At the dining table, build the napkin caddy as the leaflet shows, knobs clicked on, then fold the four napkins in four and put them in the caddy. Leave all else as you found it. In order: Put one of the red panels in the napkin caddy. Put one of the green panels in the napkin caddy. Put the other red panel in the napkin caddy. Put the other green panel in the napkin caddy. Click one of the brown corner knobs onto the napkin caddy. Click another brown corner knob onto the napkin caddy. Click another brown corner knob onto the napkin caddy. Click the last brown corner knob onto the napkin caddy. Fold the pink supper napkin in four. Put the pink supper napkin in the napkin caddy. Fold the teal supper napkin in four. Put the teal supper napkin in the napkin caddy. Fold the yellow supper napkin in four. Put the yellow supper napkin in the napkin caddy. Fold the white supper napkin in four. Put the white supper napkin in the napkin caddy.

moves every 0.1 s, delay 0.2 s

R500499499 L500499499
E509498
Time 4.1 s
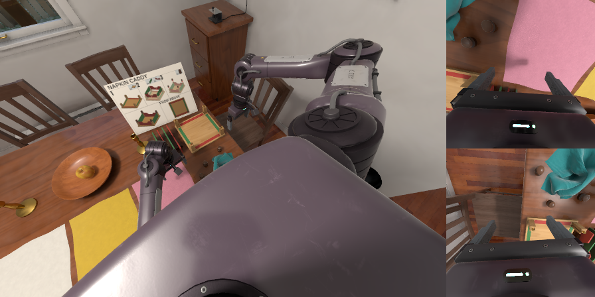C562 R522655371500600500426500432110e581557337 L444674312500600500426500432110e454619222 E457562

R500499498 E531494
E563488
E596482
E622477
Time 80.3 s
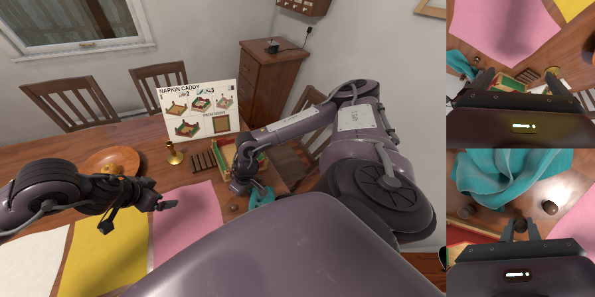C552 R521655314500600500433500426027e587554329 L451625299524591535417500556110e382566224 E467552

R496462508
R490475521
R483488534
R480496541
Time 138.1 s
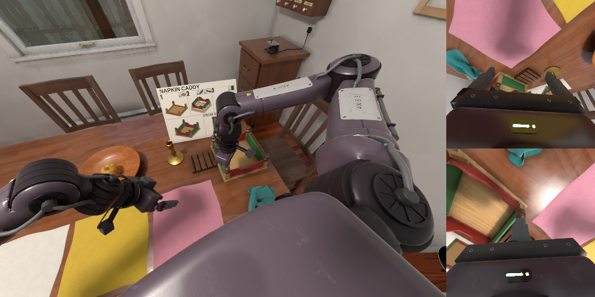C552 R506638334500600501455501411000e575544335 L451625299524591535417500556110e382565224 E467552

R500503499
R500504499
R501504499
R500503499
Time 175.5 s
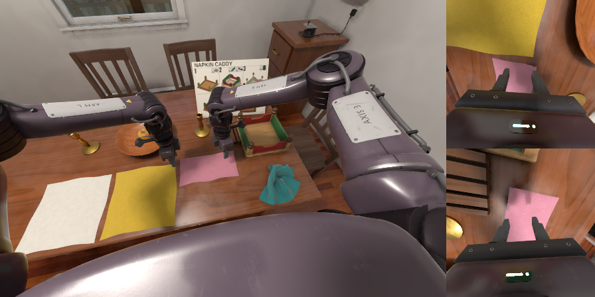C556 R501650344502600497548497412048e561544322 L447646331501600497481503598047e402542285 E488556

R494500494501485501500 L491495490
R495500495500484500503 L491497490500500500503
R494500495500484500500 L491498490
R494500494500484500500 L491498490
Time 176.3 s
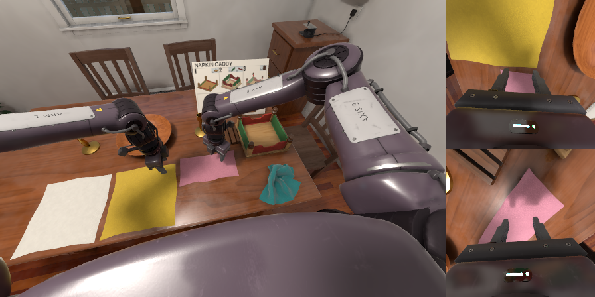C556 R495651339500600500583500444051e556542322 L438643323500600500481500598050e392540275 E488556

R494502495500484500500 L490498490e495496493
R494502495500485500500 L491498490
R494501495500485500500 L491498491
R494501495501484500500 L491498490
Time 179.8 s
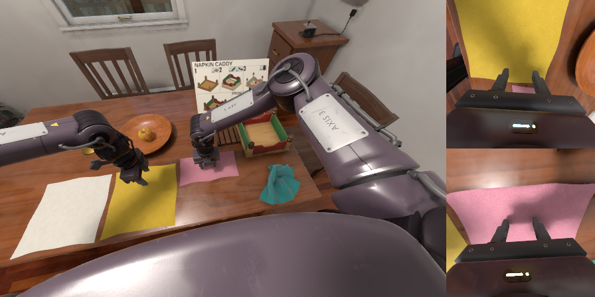C556 R484664334500600500598500519051e541546321 L425641310500600500481500598050e381539260 E488556

hold
R501501499
R501502499
R501502499
R501502499
R501502499
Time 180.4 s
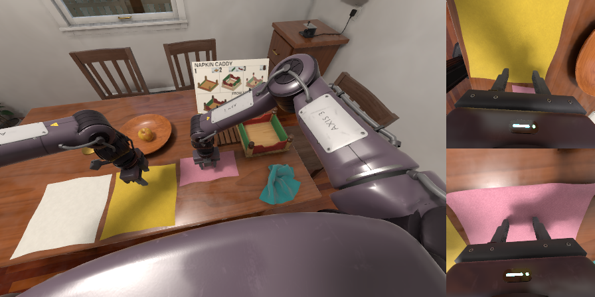C556 R484665334500600500598500519051e541547321 L425641310500600500481500598050e381539260 E488556

R501502500
hold
R501501499500499500497
R501501499500499500496
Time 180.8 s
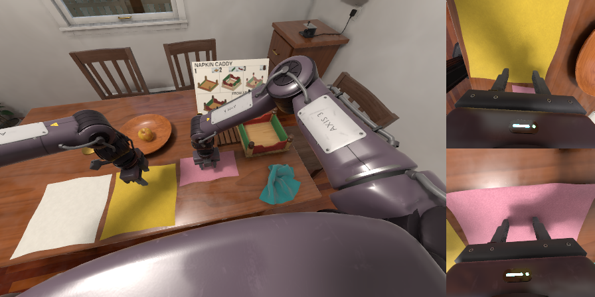C556 R484666334500600500598500519051e540547321 L425641310500600500481500598050e381539260 E488556

R501502499500500500504
hold
hold
hold
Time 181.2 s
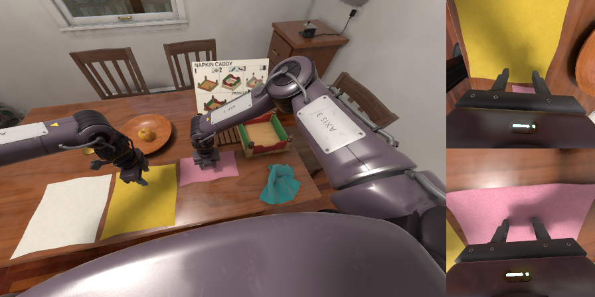C556 R484666334500600500598500520050e540547321 L425641310500600500481500598050e381539260 E488556

R501502499500500500494
hold
hold
hold
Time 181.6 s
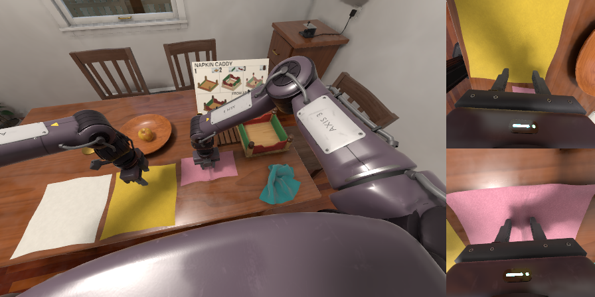C556 R484666334500600500598500520040e540547321 L425641310500600500481500598050e381539260 E488556

R502502499500500500495
hold
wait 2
R501502499500500500495
hold
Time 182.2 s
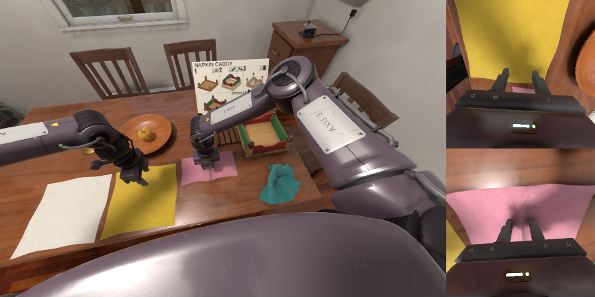C556 R484666334500600500598500520035e540547321 L425641310500600500481500598050e381539260 E488556

hold
hold
R502502499500500500494
hold
hold
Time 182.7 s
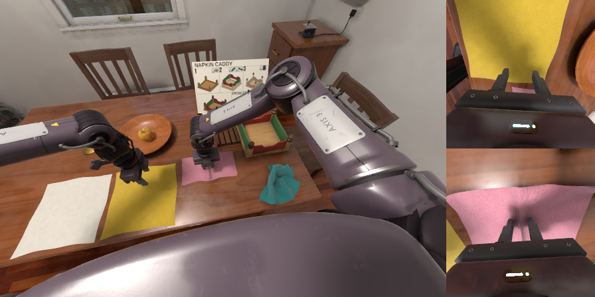C556 R484666334500600500598500520026e540547321 L425641310500600500481500598050e381539260 E488556

hold
R502502499500500500495
hold
hold
hold
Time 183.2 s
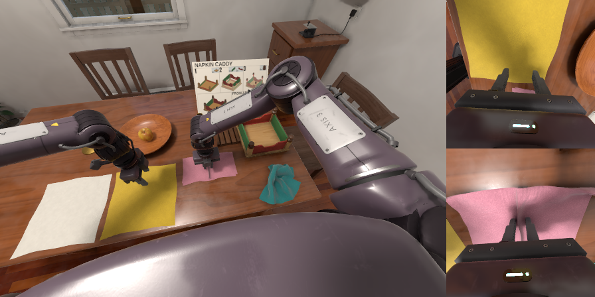C556 R484666334500600500598500520021e540547321 L425641310500600500481500598050e381539260 E488556

R501502499500500500494
hold
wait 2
R502502498500500500495
hold
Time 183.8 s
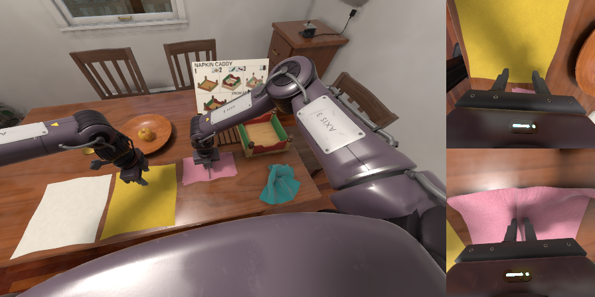C556 R484666334500600500598500520015e540547321 L425641310500600500481500598050e381539260 E488556

hold
hold
R501502498500500500497
R501503498499500500497
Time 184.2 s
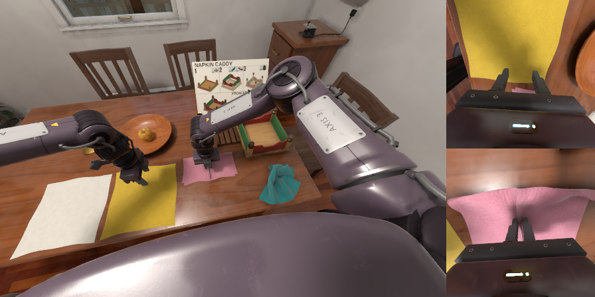C556 R484666334500600500598500520011e540547321 L425641310500600500481500598050e381539260 E488556

R501502498499500500497
hold
hold
R502503499
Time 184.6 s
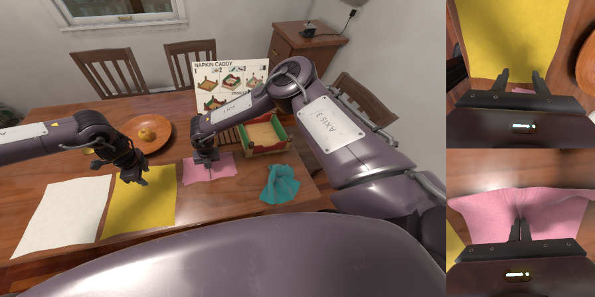C556 R484666334500600500598500520002e540547321 L425641310500600500481500598050e381539260 E488556

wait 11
R501502498
hold
R502503499
hold
hold
hold
hold
hold
hold
hold
R501502498
hold
hold
R502503498
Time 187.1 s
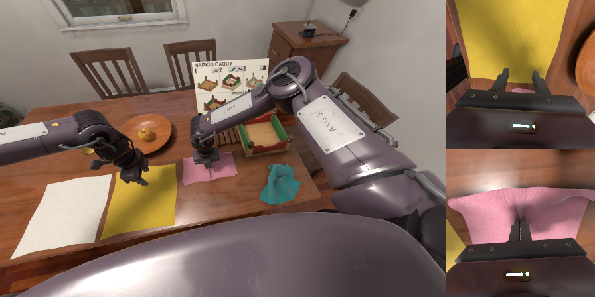C556 R484666334500600500598500520002e540547321 L425641310500600500481500598050e381539260 E488556

hold
hold
R501503499500500500500
hold
hold
R502502498
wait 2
R501503498
hold
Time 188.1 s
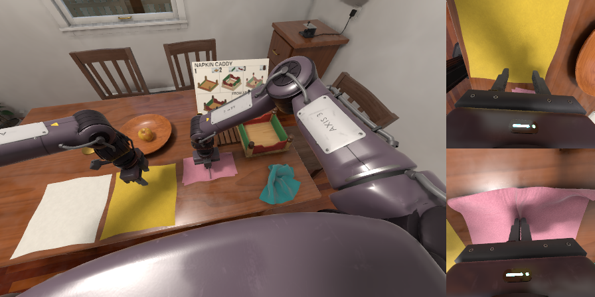C556 R484666334500600500598500520002e540547321 L425641310500600500481500598050e381539260 E488556

hold
R502502499
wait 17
R501500499
R501499498
R501497498
R501493499
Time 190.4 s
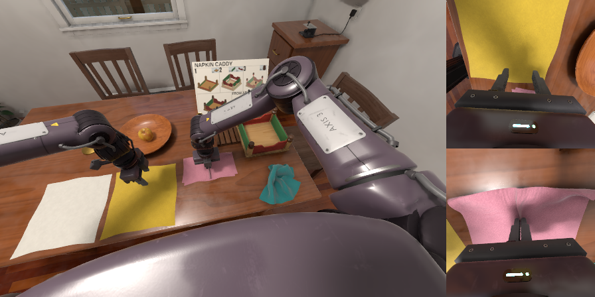C556 R484666334500600500598500520002e540547321 L425641310500600500481500598050e381539260 E488556

R501490499
R501490499
R502490500
R502490500
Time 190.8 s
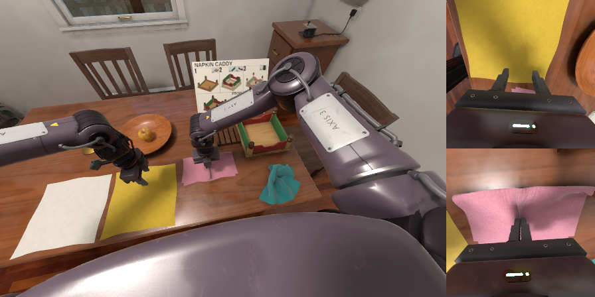C556 R484662334500600500598500520002e541545321 L425641310500600500481500598050e381539260 E488556

R501490499
R501491499
R501491499
R501491499500501500500
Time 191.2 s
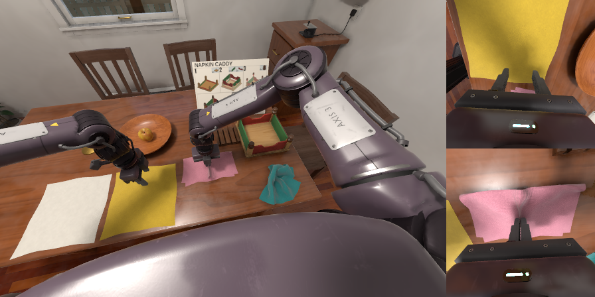C556 R484658334500600500598500520002e543542321 L425641310500600500481500598050e381539260 E488556

R501493499
R501496499
hold
hold
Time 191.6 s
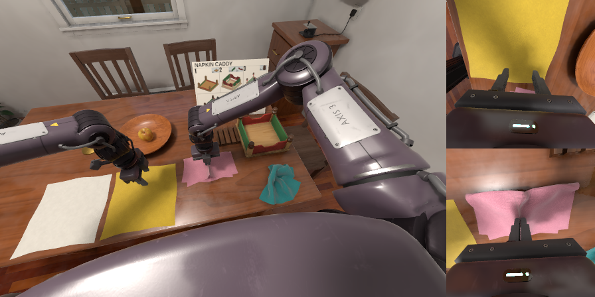C556 R484655334500600500598500519002e543541321 L425641310500600500481500598050e381539260 E488556

hold
R501501499
R501503499
R501506500
R501509500
R502510499
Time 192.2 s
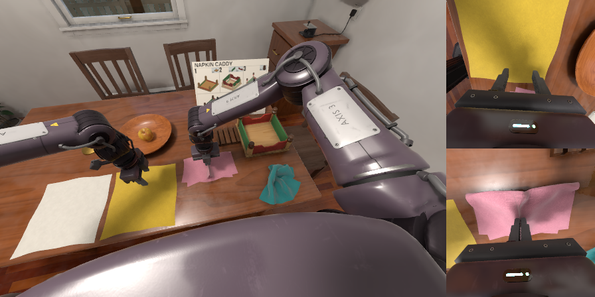C556 R484657334500600500598500519002e543542321 L425641310500600500481500598050e381539260 E488556

R502511499
R501511499
R500509500
R501506500
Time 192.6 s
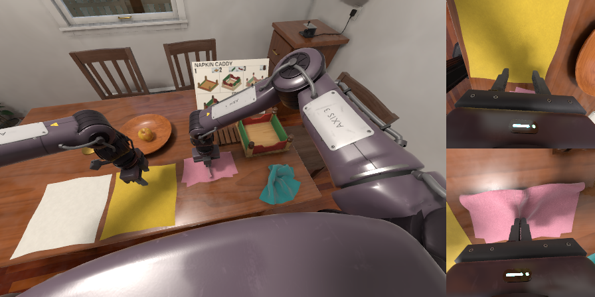C556 R485662334500600500598500519002e542545321 L425641310500600500481500598050e381539260 E488556

R501504499
hold
hold
hold
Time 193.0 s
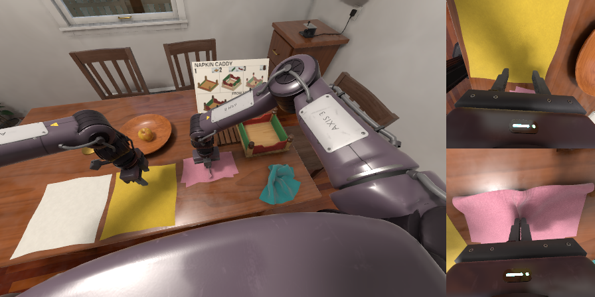C556 R484664334500600500598500519002e541547321 L425641310500600500481500598050e381539260 E488556

hold
R501500500500499500500
R501501499
hold
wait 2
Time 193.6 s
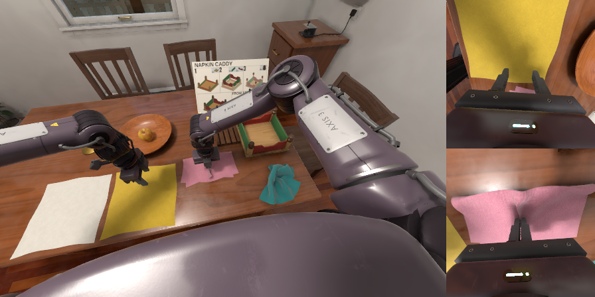C556 R484665334500600500598500520002e541547321 L425641310500600500481500598050e381539260 E488556

R501500500
R501501500
R502500499500500500518
hold
hold
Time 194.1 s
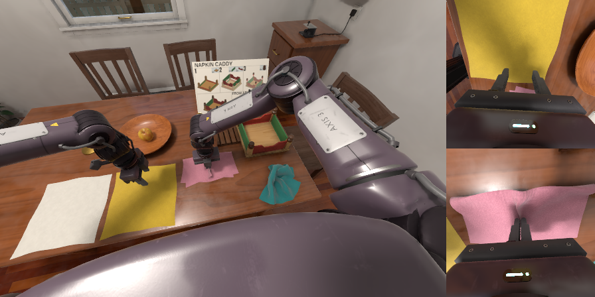C556 R484665334500600500598500520002e541547321 L425641310500600500481500598050e381539260 E488556

hold
hold
R501498499
R501498499500500500520
R501500500
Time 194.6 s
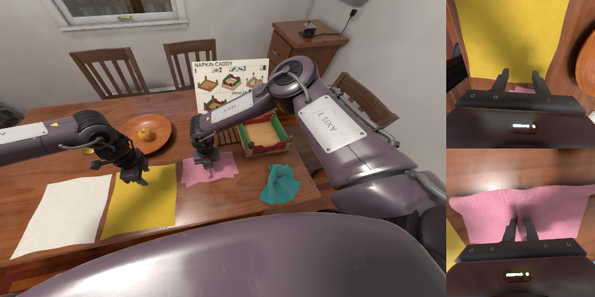C556 R485665334500600500598500520020e541547321 L425641310500600500481500598050e381539260 E488556

R501501500
R501501499
R501501499501500501520
R501502499
